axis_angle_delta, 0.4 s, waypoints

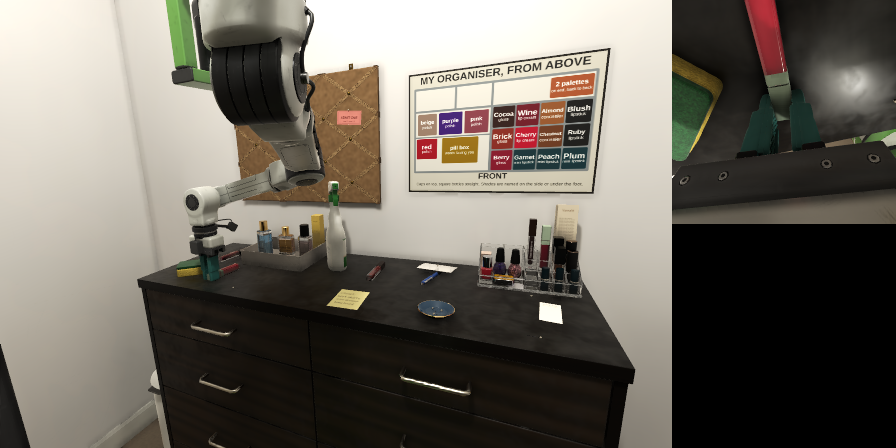R 600 446 14, 0 0 -100, -10 -100 0, 18. Base. Camera -86 -313 361, 88 43 -22, 43 -90 -5

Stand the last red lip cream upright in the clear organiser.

position: 0.0 -0.4 2.7; rotation: 0.83 -0.52 -0.19 0.1; gripper: 1.1
base: 0.0 0.0 0.0
